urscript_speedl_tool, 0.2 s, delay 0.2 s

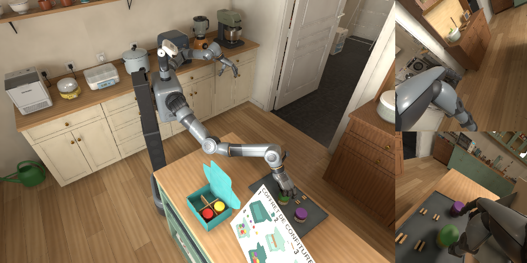R 393 1048 695, 9 99 5, 42 1 -91, 48, tips 17 3 123, 28 90 125, 6 43 74, -13 40 66. L 181 869 1600, -1 100 0, -100 -1 6, 96, tips 17 13 121, 29 -106 124, 6 -107 125, -18 -107 121. Base. Camera 1162, -3 66 75, 100 5 0

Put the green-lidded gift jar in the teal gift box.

speedl(in_tool([-0.008, -0.006, 0.094, 0.00, 0.00, 0.00]), a=5) # right
rq_move(147) # right
set_thumb([0.000, 0.010, 0.000]) # right
set_index([-0.005, -0.010, 0.000]) # right
set_middle([0.000, 0.000, 0.000]) # right
set_ring([0.000, 0.000, 0.000]) # right
speedl(in_tool([0.000, 0.000, 0.000, 0.00, 0.00, 0.00]), a=5) # left
rq_move(0) # left
set_thumb([0.000, 0.000, 0.000]) # left
set_index([0.000, 0.000, 0.000]) # left
set_middle([0.000, 0.000, 0.000]) # left
set_ring([0.000, 0.000, 0.000]) # left
set_base([0.000, 0.000, 0.00])
